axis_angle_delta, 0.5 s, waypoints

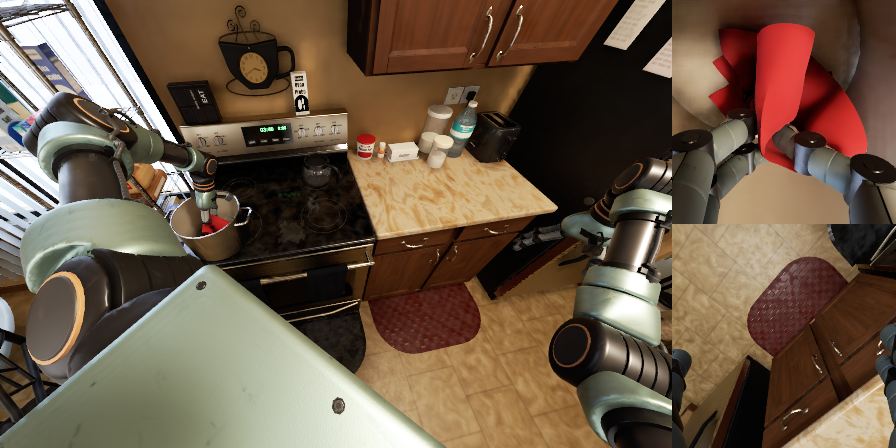R 654 -239 1164, 0 0 -100, 0 100 0, 126, tips 0 -75 146, 12 74 147, -12 74 147. L 284 709 1029, -27 11 -96, -71 -69 12, 0, tips 0 1 140, 12 -8 145, -12 -8 145. Head 34 50. Camera 110 37 1645, 53 36 -77, 56 -83 0

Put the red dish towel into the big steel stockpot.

right position: 0.0 0.0 0.0; rotation: 0.52 -0.73 0.44 0.1
left position: -0.1 0.1 -0.2; thumb: 0.0 -2.1 -1.4; index: 0.0 2.3 -1.3; middle: 0.0 2.2 -1.1
